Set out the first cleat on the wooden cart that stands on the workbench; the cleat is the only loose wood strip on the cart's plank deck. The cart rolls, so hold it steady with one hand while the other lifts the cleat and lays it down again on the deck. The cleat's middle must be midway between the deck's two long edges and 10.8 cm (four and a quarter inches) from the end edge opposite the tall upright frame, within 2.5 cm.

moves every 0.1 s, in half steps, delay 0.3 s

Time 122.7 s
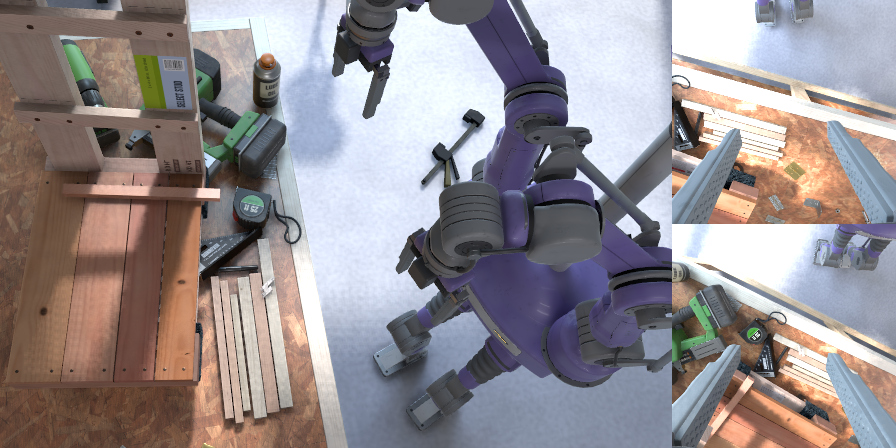C563 R530714413500600500553500415080e604710414 L555725334500600500553500415080e638714339

hold
R496500499500500502500 L495502505
R488502500499502504500 L488508512500502502500
R475506502497504510500 L474516524499504504500
R461508502496506516500 L458524538497504508500
R451510503493510519500 L444532550497506510500
R443510504493512523500 L435538559496506512500
R439508503492512525500 L430540564496508512500
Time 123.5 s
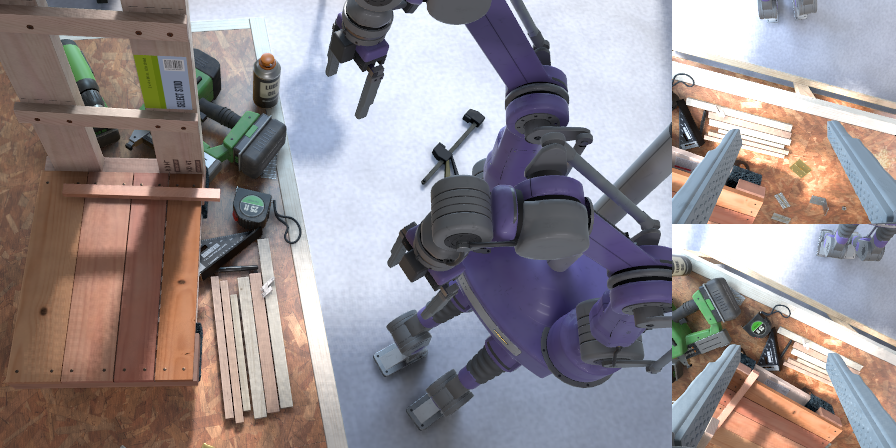C563 R525715414493600498551502414080e605710414 L550728340497600499551501414080e637714340

R439508501492510527500 L427540566498508514500
R443506502492510527500 L428542564498508514500
R445504502492512525500 L430542562496510514500
R447504502492512525500 L428540562496510516500
R447502502492512527500 L426540564496510516460
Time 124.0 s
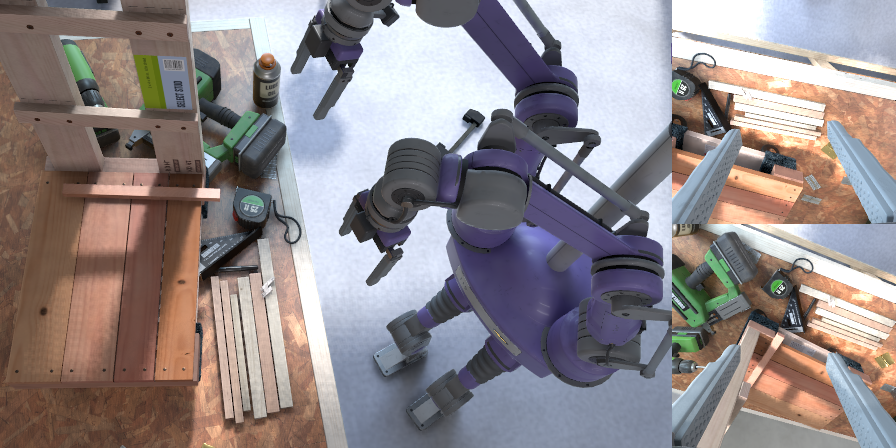C563 R509717414470595493541506409080e610709413 L531739357486599496545503411080e631716344

R449500503492510527500 L428540564496510516460
R451500503492510525500 L428540562495510518460
R455498503492512525500 L426542562495510518466
R457496502492512527486 L426542562495512518500
R457496502492512527500 L424540560495514519500
